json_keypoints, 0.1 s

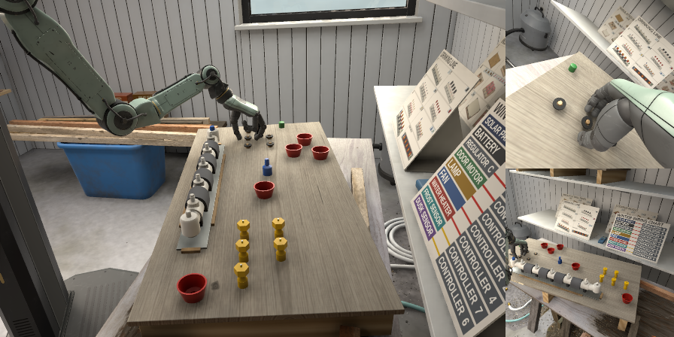R 671 225 740, 0 0 -100, 97 -24 0, 44, tips 20 24 149, 31 88 150, 8 87 150, -13 48 79. Base. Camera 396 -1098 1264, 19 88 -44, 97 -24 -7
{"arm": {"points": [671.0, 224.1, 860.3, 639.9, 232.4, 740.3, 702.2, 216.8, 740.3], "thumb": [19.7, 24.2, 148.7], "index": [30.6, 87.5, 150.0], "middle": [7.9, 87.5, 149.5], "ring": [-13.5, 48.5, 79.4]}, "base": [0.0, 0.0, 0.000]}

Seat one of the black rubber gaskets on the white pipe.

{"arm": {"points": [670.9, 224.1, 860.2, 643.7, 231.5, 740.3, 698.2, 217.8, 740.2], "thumb": [19.7, 28.7, 148.7], "index": [30.6, 83.0, 149.9], "middle": [7.9, 83.5, 149.5], "ring": [-13.5, 48.5, 79.3]}, "base": [0.1, 0.0, 0.000]}
